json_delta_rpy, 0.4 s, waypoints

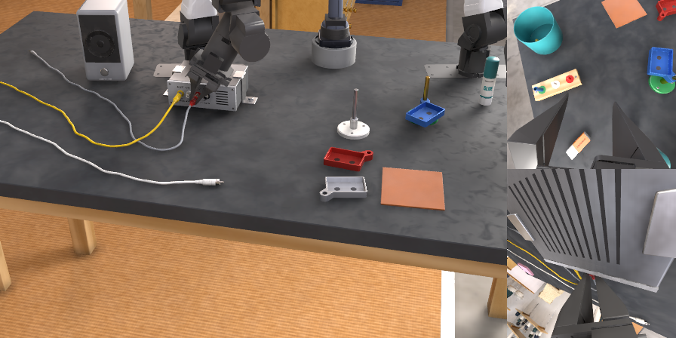R 269 -284 39, 16 -51 -85, 17 86 -48, 10. L 320 330 97, 51 -23 -83, -65 -73 -20, 75. Camera 1470 -117 650, -84 -4 -54, -4 100 -1

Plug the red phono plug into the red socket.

{"right": {"position": {"x": -4.6, "y": 0.8, "z": -0.3}, "rotation": {"roll": 0.4, "pitch": 0.9, "yaw": -0.5}, "grip": 0.00}, "left": {"position": {"x": 0.0, "y": -0.1, "z": 0.0}}}
